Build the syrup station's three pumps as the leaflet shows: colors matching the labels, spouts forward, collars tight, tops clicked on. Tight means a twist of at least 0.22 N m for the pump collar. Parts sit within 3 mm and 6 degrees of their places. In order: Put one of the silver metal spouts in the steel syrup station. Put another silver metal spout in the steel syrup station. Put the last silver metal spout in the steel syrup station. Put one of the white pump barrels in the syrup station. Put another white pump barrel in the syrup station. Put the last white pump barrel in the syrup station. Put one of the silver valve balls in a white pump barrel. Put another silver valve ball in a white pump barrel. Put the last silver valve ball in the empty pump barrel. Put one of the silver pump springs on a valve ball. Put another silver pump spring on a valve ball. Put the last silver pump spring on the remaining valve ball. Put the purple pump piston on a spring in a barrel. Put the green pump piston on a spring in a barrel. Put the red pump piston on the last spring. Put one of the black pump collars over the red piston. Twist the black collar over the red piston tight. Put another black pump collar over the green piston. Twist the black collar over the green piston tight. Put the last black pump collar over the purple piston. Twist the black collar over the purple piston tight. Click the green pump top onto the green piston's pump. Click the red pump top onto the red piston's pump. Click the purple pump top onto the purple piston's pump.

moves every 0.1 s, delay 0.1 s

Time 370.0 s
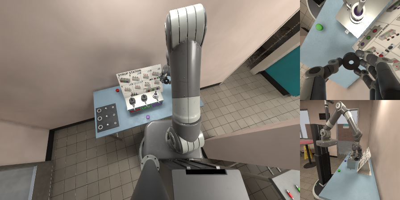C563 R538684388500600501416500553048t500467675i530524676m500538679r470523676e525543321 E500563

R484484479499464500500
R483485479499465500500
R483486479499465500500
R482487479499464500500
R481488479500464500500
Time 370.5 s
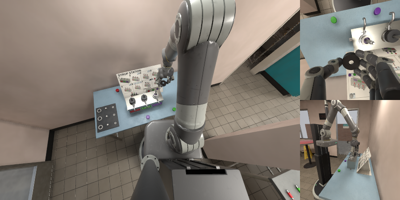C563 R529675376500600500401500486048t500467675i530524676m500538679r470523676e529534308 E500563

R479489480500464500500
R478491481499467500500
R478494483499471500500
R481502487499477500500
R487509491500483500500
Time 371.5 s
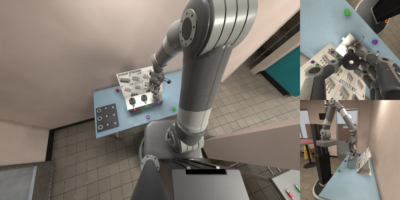C563 R514675362500600499444500417048t500467675i530524676m500538679r470523676e530530301 E500563

hold
R501501500
R501503501
R500504501499500500500
R500505501
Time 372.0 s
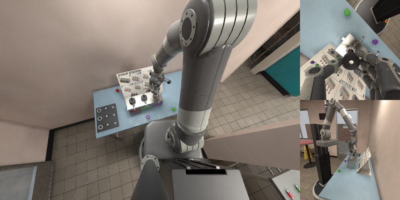C563 R514676363500600500444500417048t500467675i530524676m500538679r470523676e530530302 E500563

R500506500
R500505499
R500505499
R500505500
R500506501e495503504
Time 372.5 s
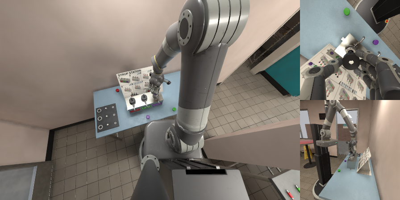C563 R514679363500600499444499417048t500467675i530524676m500538679r470523676e529532305 E500563

R500505500i500498500m500479495
R500505500
R501504500
hold
hold
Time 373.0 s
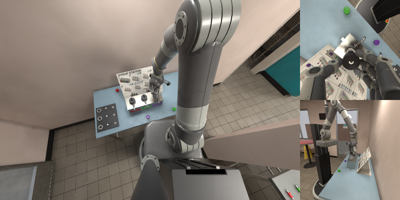C563 R514681363500600499444499417048t500467675i530523676m500538679r470523676e528533307 E500563

R500500499
R500505500
R500512500
R500520500
R500524500
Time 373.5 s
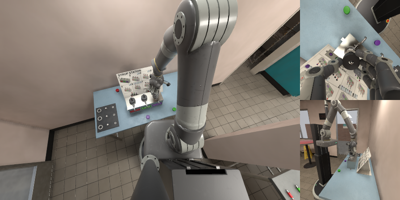C563 R514684363500600499444499417048t500467675i530523676m500538679r470523676e528534309 E500563

R500522500
R500517500
R500512500
R500507500
R500503500
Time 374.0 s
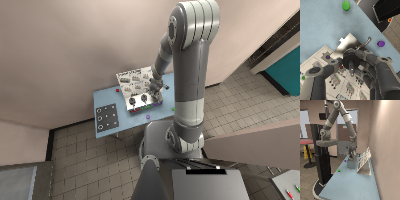C563 R514695363500600498444499417048t500467675i530523676m500538679r470523676e526540317 E500563

R500501501
Rt500512498i500498499
hold
R500501501500502500500
R501501501500513500500m500481495
R501501500500527500500t500511497i500499499m500483496
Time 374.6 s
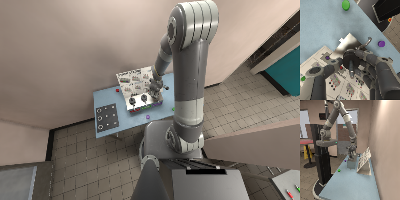C563 R514696363500600499443499418047t500467676i530523676m500538679r470523676e526540318 E500563

R501501500500541500500m500484496r500501500
R501501499500550500500t500510498m500483496e482501496
R501501499500554500500m500480495
R501501499500555500500r500499500
R501501499500555500500
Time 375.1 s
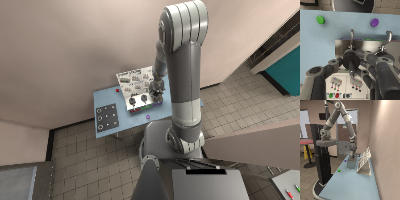C563 R515696362499600499402499482048t500467676i530524676m500538678r470524676e519540315 E500563

R500501499500554500500
R500501499500554500500e478504494
R500502499500555501500
R500502499500555501500
R499501499500554500500e474507493
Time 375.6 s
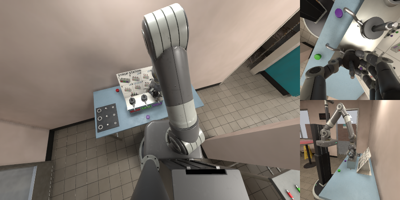C563 R515696361499600501436499577048t500467676i530524676m500538678r470523676e509541312 E500563

R499501499500554500500
R499501500500555500500
R499501500500555500500e471512491
R499502500501555500500
R499502500501554500500
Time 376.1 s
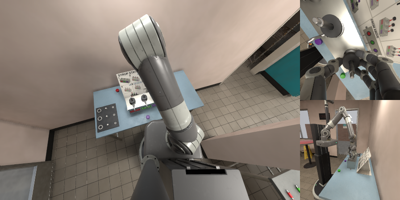C563 R513696361500600501534499594048t500467676i530524676m500538678r470523676e494545307 E500563

R499501501500554500500
R499501501500555500500e467521490
R499502501501555499500
R499502501500554499500
R500502502500554500500t500508498i500500501m500486497
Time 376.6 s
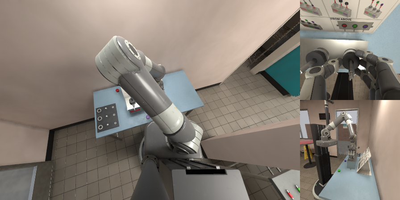C563 R513696361501600501598499518048t500467676i530524676m500538678r470523676e478555302 E500563

R500502502500555500500t500503499i500500501m500495499
R500501502500553500500t500499500i500501500m500501500r500501500e474528493
R500502502500545500500t500498500i500502499m500502500r500502500
R501502501500534499500r500503500
R501501501500519500500i500502500r500502500
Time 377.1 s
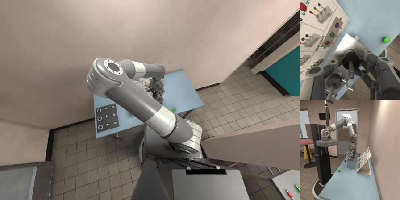C563 R513696362501600500569499428051t500465676i530524676m500540678r470524676e465568299 E500563

R500500500500506500500
hold
hold
R500499500t500496500i500505500m500504500r500505500
R500498500t500491500i500513501m500509500r500515501
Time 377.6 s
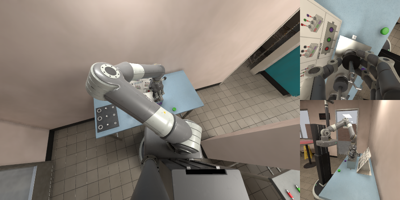C563 R513696363502600499556498417053t500464676i530526676m500540678r470525676e462571299 E500563

Ri500514502
R500499500500498500500t500494500i500511502m500503500r500512501
R501500499500486501500i500506501m500497500
R502500498501472502500m500494500r500503501
R502499499501459502500
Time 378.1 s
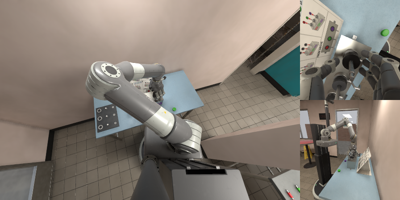C563 R513696362501600499564499423067t500456676i530540678m500547678r470541677e464569299 E500563

R501499499500450500500
R500500499500446500500
R500500499500445500500e524480508
R501499500500445500500
R500500500500446500500
